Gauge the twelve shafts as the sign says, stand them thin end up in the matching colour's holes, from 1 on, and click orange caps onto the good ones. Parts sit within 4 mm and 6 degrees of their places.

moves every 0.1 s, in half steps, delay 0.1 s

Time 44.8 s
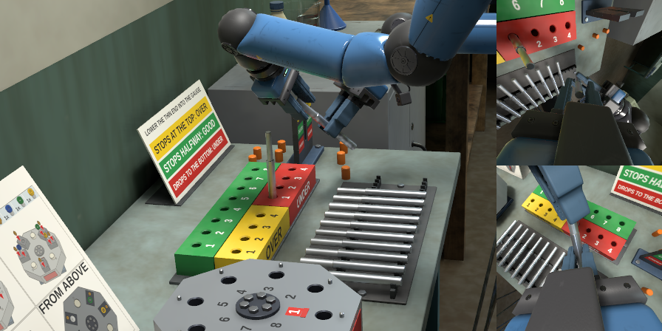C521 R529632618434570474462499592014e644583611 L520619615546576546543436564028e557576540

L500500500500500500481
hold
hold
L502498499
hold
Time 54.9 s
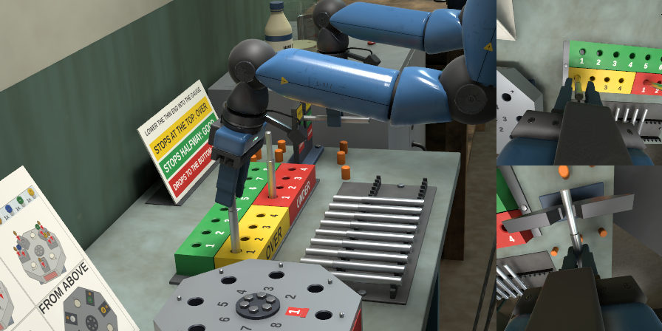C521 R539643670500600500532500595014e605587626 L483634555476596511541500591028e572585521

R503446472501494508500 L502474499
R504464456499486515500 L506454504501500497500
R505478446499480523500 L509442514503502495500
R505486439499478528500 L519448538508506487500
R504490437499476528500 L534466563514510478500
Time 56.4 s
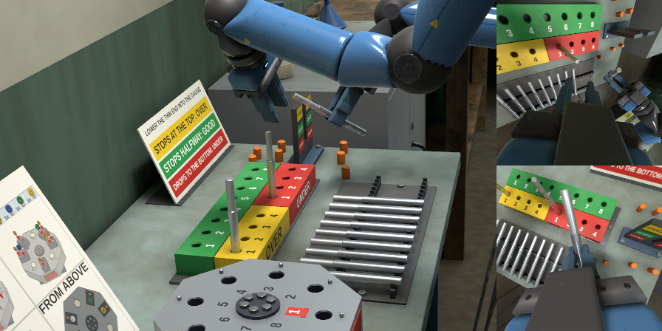C521 R532631626442579481472502596014e642583610 L508613604535584542546445570028e554575538

R485502461498484520500 L523490545509506484500
R492500475499492511500 L511494521506504492500
R496500489499496504500 L504496507
R500500494
R499498498 L500500500
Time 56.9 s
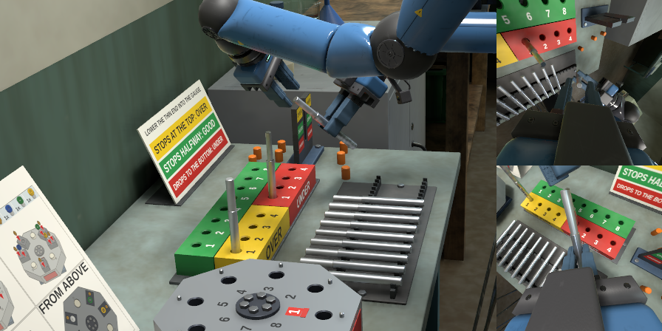C521 R529632618435571474462499593014e644583611 L513611612546577545543436564028e552573541

hold
hold
hold
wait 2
L504504501
L509508503
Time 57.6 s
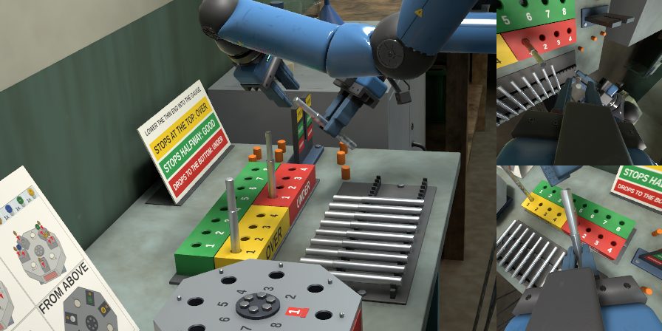C521 R529632618435571474462499593014e644583611 L513611612546577545543436564028e552573541

L517516507
L522522509
L527528510
L525526511
L519518506502500499500
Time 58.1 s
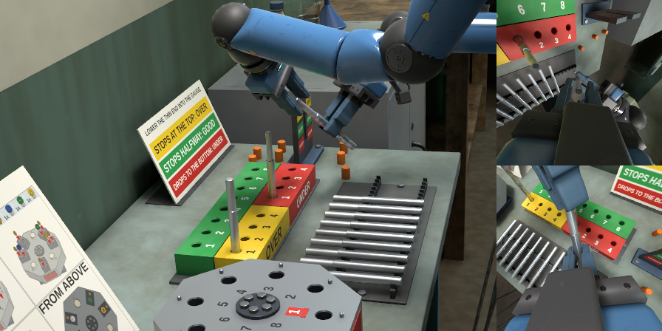C521 R529632618435571474462499593014e644583611 L519618615546577545543436564028e556575541

L509510503
L504504501
hold
L500500500500500500481
hold
hold
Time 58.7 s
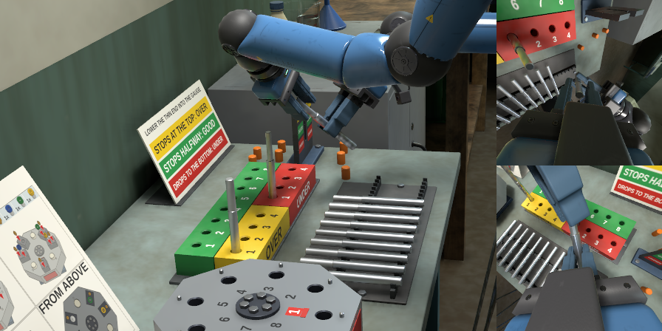C521 R529632618435571474462499593014e644583611 L520619615546576546543436564026e557576540

hold
R500500500501500502520 L500498500500500500496
hold
hold
hold
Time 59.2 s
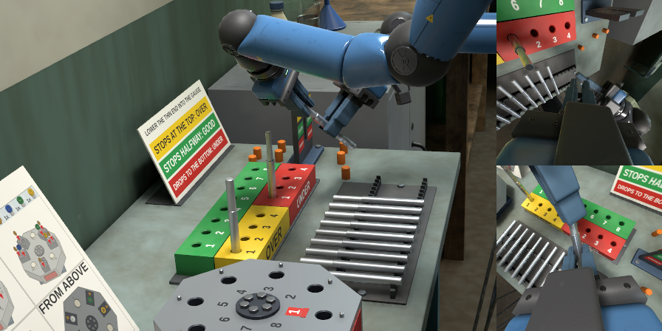C521 R529632618434571474462498593021e644583611 L520619615546576546543436564011e557576540

hold
hold
R502500499499500498500 L499500498
R505502496499502496500 L490500495498498501500
R508508493499508492500 L477502487496496506500
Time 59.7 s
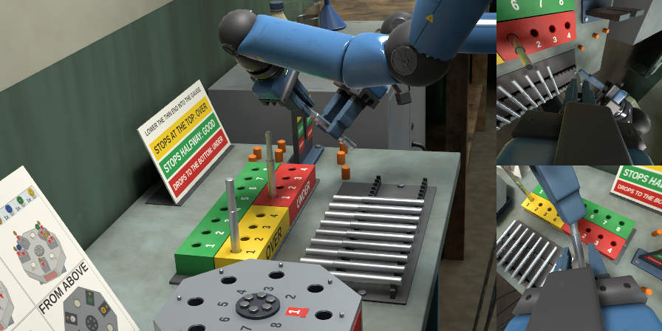C521 R529632618435571474462499593034e644583611 L520619615546576546543436564011e557576540

R517516488499514484500 L458504476493496511500
R525522485499518477500 L446506463492494513500
R530526483499522473500 L443504450491492516500
R532528481499524471500 L447502436489492518500
R531528479499524471500 L454500427489492518500
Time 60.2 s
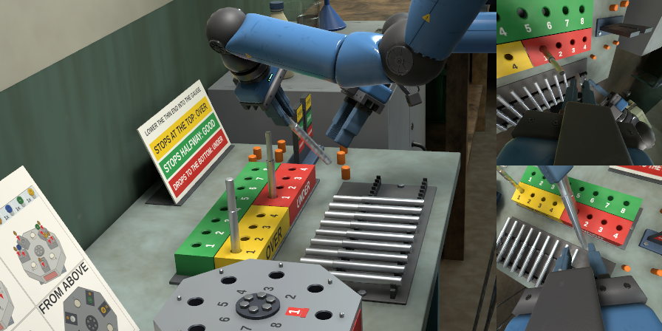C521 R535638614446583483478506597034e646583616 L507621605533585542546447571011e555576537

R531528479499524471500 L461498420489492518500
R532528481497524472500 L463498420489492518500
R532528481497524472500 L461498427489492516500
R532526481499522471500 L454496450489492516500
R532526481499522471500 L445494474487492517500
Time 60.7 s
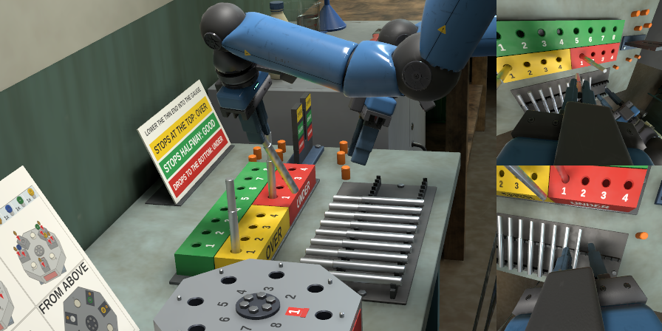C521 R544645609468594491503510599034e641584621 L495621585514593534548463580011e557579531

R532528481497524472500 L436492498487492519500
R529528480497524472500 L432492510489492518500
R528524482497522473500 L437492500489492518500
R526520483498518475500 L445492481489492518500
R519514487499512484500 L455492454489492518500
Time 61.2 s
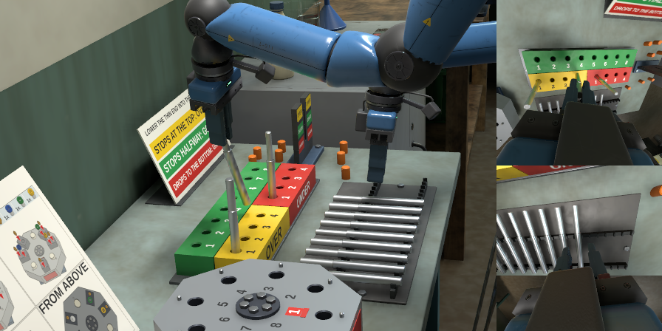C521 R552653603494600494528508596034e634586622 L477619582494597522546483587011e551575534

R510508492499508492500 L461494433489492518500
R507502496 L464498425489492518500
R504500499499500498500 L469498432491492518500
L479500450492494513500
L485500469494496508500
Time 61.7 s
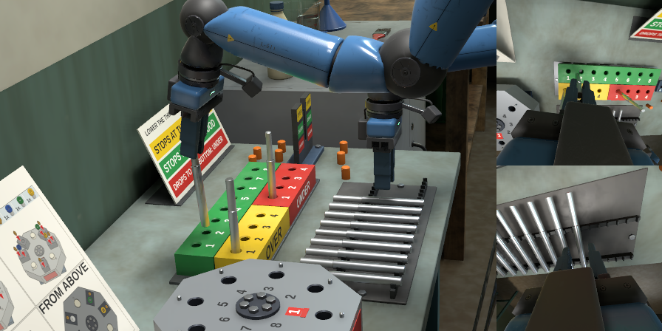C521 R554654602498600494532507595034e633586622 L468619566478597513542497591011e554577529

L493500485
R500498500
hold
hold
hold
R500500500
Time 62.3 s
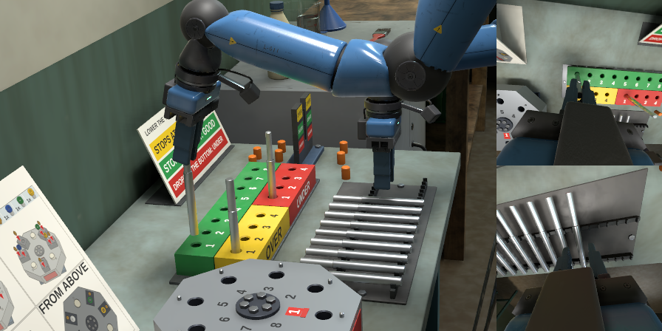C521 R554654602498600494532507595034e633586622 L466619563476596511541500591011e554578528

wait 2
R501500502
hold
R500500500
hold
R500500500500500500491
R500506500
R502512499
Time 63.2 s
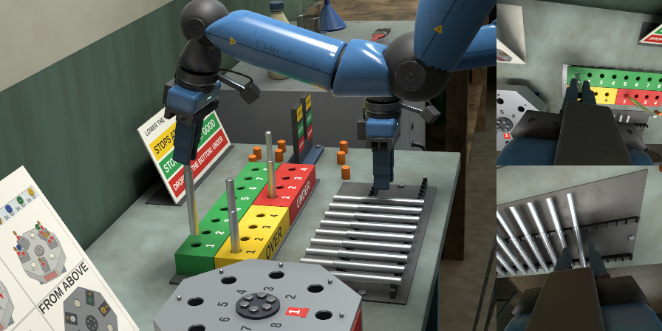C521 R553655603498600494532507595033e632586622 L466619563476596511541500591011e554578529

R501522497
R501532497
R499536498
R499536498
R499526498
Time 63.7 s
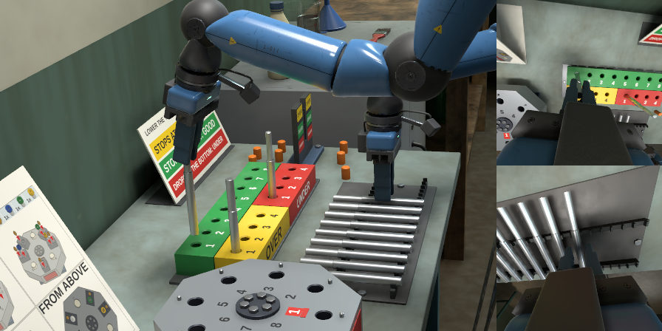C521 R553662602498600494532507595025e631586622 L466619563476596511541500591011e554578529

R501514497
R502506499
hold
hold
R500498500500500500475
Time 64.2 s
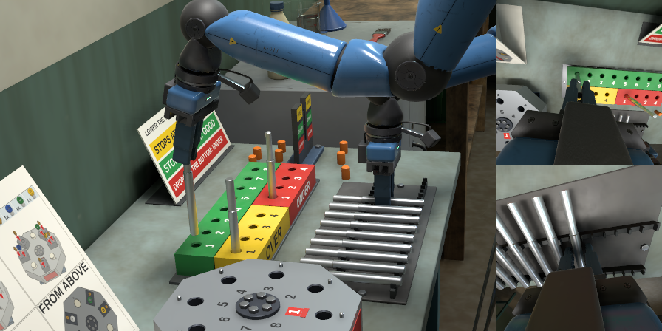C521 R554666602498600494532507595025e630586622 L466619563476596511541500591011e554578529

hold
hold
hold
hold
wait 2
R502490499
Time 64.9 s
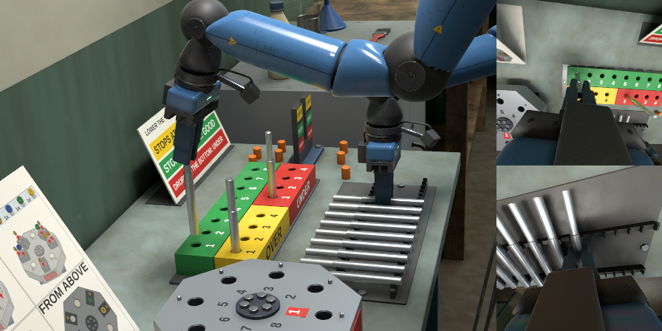C521 R553665602498600494532507595014e630587622 L466619563476596511541500591011e554578528

R501478504
R498462518
R494448534
R492444558502500499500
R491448579504500499500
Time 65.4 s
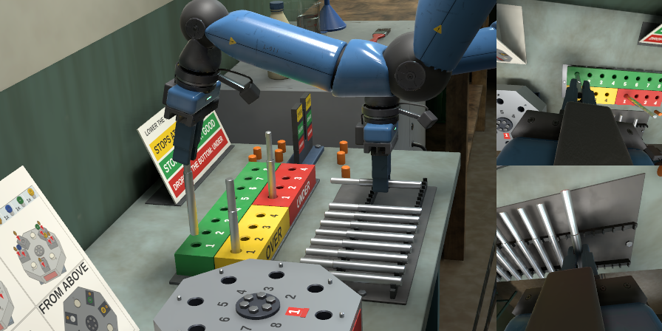C521 R552655609498600494532507595014e633586620 L466619563476596511541500591011e554578529

R488450590504500499500
R488450595504500499500
R486452597504500499500
R486452597504500501500
R488450595504500499500
